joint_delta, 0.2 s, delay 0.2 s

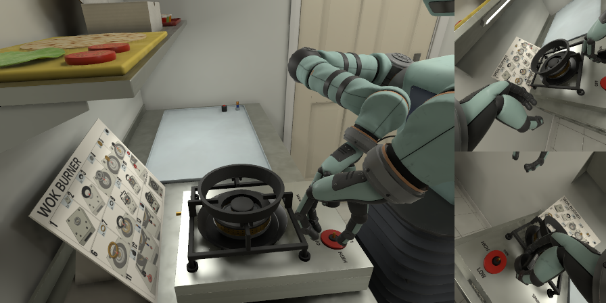R joints 108 18 -78 105 97 -109 137, 399 131 170, 0 0 -100, 99 15 0, 29, tips 12 18 104, 20 59 105, 6 60 105. L joints 96 96 -77 108 126 -65 16, 496 313 256, 0 0 -100, -82 57 0, 22, tips 13 -22 104, 20 -56 105, 5 -56 105. Torso joints 241. Base. Camera 651 584 537, -7 -88 -47, -99 10 -4

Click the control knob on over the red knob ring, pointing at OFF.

R498506501506499501500486t501516496i499492498m500493498 L503496500502496497508499t500499499i500500500m500500500 B497531500
